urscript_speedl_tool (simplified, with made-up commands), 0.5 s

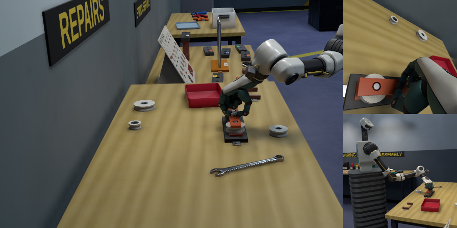R 171 489 1338, 0 100 0, -85 0 53, 6, tips 18 31 107, 18 61 108, 6 43 74, -10 40 66, -21 39 60. Base. Camera 534, -1 33 94, 100 4 0

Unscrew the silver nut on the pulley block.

speedl(in_tool([0.004, 0.004, -0.001, 0.00, -0.01, -1.75]), a=5)
rq_move(255)
set_thumb([0.000, 0.016, -0.008])
set_index([0.004, -0.014, -0.009])
set_middle([0.000, 0.000, -0.005])
set_ring([0.000, 0.001, -0.005])
set_little([0.000, -0.001, -0.004])
set_base([0.000, 0.000, 0.000])
